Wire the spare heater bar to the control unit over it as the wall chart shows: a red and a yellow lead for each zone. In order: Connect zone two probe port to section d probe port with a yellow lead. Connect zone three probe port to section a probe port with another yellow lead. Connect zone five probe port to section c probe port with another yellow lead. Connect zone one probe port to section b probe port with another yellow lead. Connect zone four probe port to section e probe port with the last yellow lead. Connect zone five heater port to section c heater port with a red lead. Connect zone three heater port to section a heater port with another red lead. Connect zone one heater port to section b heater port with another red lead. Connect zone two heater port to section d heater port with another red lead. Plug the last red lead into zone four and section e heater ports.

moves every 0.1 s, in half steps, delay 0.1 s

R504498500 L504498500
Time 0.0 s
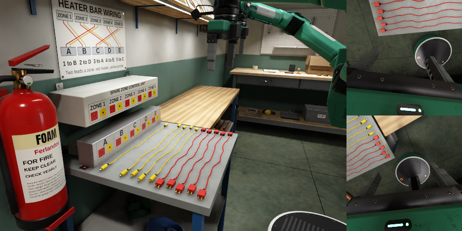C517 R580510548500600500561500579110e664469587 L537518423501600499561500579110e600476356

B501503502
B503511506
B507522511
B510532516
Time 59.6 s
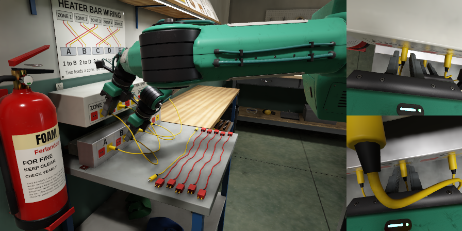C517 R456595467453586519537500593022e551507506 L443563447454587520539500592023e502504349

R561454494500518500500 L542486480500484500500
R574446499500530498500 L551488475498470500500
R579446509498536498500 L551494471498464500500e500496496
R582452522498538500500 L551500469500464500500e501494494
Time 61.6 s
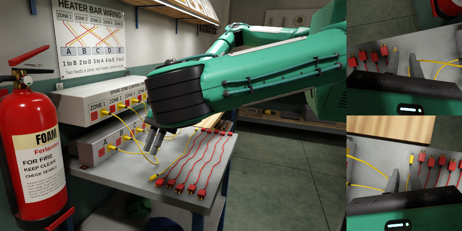C517 R529583518505587549599500489022e580490552 L485588415468587462424501565023e506523344

R520560520500538500500 L513538489500464500500
R511544507500534500500 L509526495500466500500
R506522501500520500500 L506514497500480500500
hold
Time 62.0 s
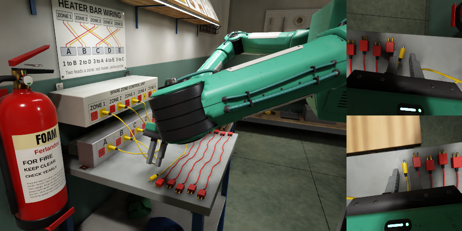C517 R532595522517587546594500465022e579497552 L488595414478587455411501545023e507528347

hold
hold
R500508502 L502508500500510502500e498494502
R498516504502498500500 L500518498500520502500
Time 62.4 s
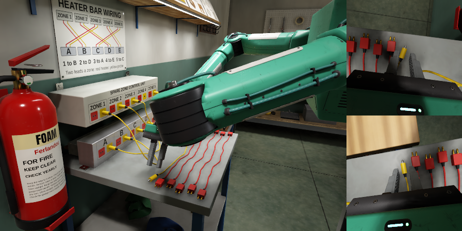C517 R532595522518587546593500463022e579498552 L488596413479587455410501543023e508529347

R500518504502496500500 L500518498500522500500
R500516504 L502518498500522500500
R502520504 L502522496
R504524504 L498524496
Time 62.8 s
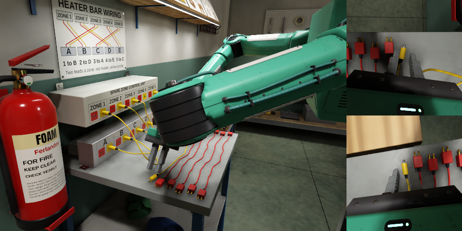C517 R532600523518587547593500464022e578501551 L488601413471586459418500558023e508529345

R502522504e495512493 L496522498
R502516502e491506491 L496516500
R502508500e496508496 L498508498
R502504500e498506498 L502504498
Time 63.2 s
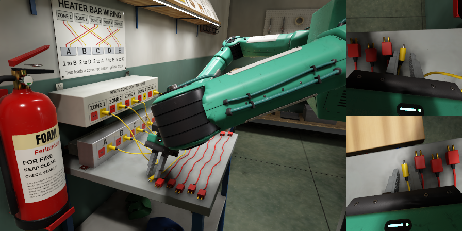C517 R532604524518587547593500464022e578502550 L487605413471586459418500558023e508531346

Re498502498 L502500498
hold
R502500500500500500478 L502500500500502500477
hold
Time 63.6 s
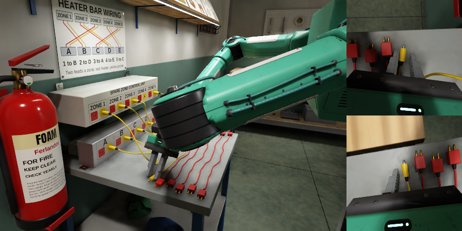C517 R532605524518587547593500464023e578503550 L487605413471586459418500558023e508531346

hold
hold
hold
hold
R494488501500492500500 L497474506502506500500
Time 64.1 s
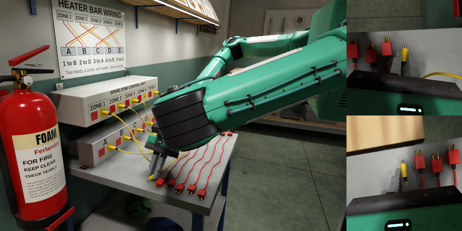C517 R532605524518587547593500464012e578503550 L487605413471586459419500558012e508531346

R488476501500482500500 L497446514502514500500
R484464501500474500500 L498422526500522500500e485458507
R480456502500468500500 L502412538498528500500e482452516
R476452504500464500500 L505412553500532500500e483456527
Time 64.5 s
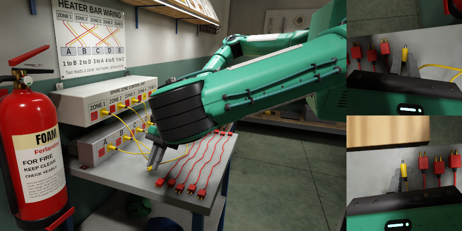C517 R529601524512587549597500476012e578499551 L486596416467587463425500566013e507526345

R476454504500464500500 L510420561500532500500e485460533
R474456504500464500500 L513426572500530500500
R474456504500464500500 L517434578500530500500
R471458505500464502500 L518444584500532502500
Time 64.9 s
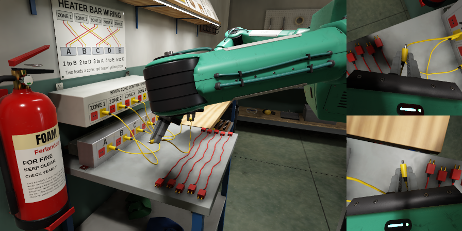C517 R523591525498587550600500503012e580492552 L488578429459587472443500582013e503516352

R469458505500464502500 L520452590500532502500e494472568
R467462507500464500500 L519460594500532500500e497472574
R465466509500464500500 L517468596500532500500
R461476512500464500500 L517476598500530500500
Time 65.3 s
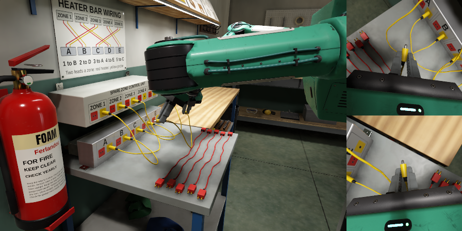C517 R516582526484587548595500531012e583485554 L492567449453586482464500593013e502510367

R457486514502464500500 L513478600502530500500
R457504514502464500500e505516507 L509482601502532500500e511486571
R460518514500464500500e511536513 L505488601502532500500e515484574
R467528513500466502500e507536511 L500492602502532500500
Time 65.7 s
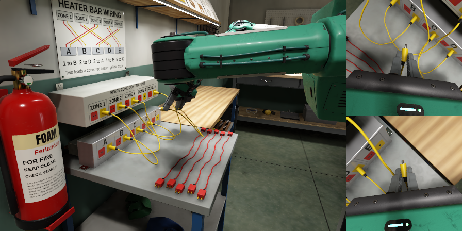C517 R507580529472586542583500556012e585484556 L494563471450586493487500599013e504508383

R471532511500464502500 L495494602500532500500
R471536507500464500500 L483498599500532500500
R473538506500464500500 L473502596502532500500
R476538502500464500500e504536504 L462504589502532500500
